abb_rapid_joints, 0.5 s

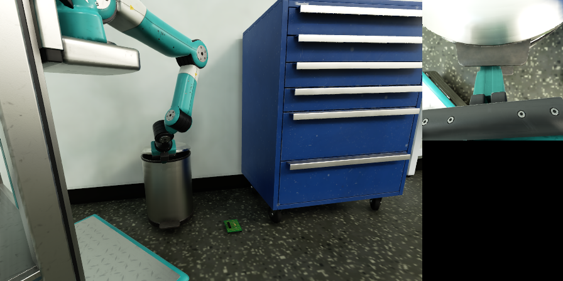R joints 1 96 114 -50 -45 94, 545 52 368, 41 53 -74, 79 -61 0, 0. Torso joints 444. Camera -14 -613 636, 79 57 -22, 58 -81 -3
MoveAbsJ [1.5,95.9,113.7,-50.1,-45.2,94.4], vmax, fine, tool0;
g_MoveTo 0.0;
Set_torso [444.2];

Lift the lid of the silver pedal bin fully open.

MoveAbsJ [-5.5,74.9,127.4,-43.5,-44.7,107.6], vmax, fine, tool0;
g_MoveTo 0.3;
